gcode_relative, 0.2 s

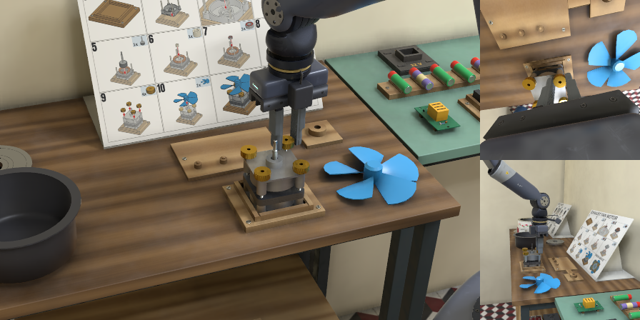R 510 -93 99, -1 0 -100, -44 -90 1, 24. Base. Camera -61 797 772, 49 -66 -56, -80 -60 1

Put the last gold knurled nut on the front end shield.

G91 G1 X0.7 Y0.0 Z-2.3 A0.0 B0.0 C0.0 S0.3
